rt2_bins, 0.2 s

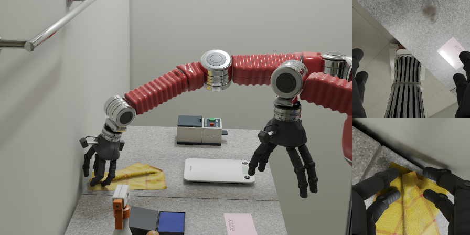R 633 -651 896, 19 -30 -94, -20 -94 26, 32, tips 18 -24 147, 18 24 146, -18 26 147, -18 -25 147. L 549 -26 1089, 0 0 -100, 0 -100 0, 126, tips 18 74 147, 18 -74 147, -18 -74 147, -18 74 147. Camera 1556 706 1656, -64 -69 -33, -74 67 2

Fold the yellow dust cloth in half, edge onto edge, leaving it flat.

0 128 128 128 128 128 128 186 128 128 128 128 128 128 128 127 128 128 129 128 128 128 128 128 128 128 0 128 128 128 128 128 128 128 128 128 128 128 128
